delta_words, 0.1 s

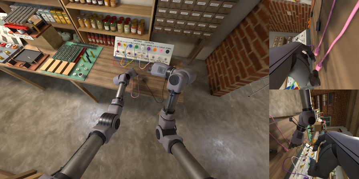R 131 477 391, -1 67 74, -99 -13 11, 12, tips 16 27 109, 23 66 110, 5 43 74, -11 40 66, -27 38 60. L -26 696 529, -7 67 74, -97 14 -22, 13, tips 15 -27 109, 23 -66 110, 5 -43 74, -11 -40 66, -27 -38 59. Base. Head 0 63. Camera 1538, 0 89 46, 100 0 0

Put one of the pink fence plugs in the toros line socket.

R left 1 tipaway 0 open 1t500500500i500500499m500500500r500500500l500500500 L right 2 down 14 away 10 tipaway 0 open 1t500500500i500501500m500500500r500500500l500500500 B500500500
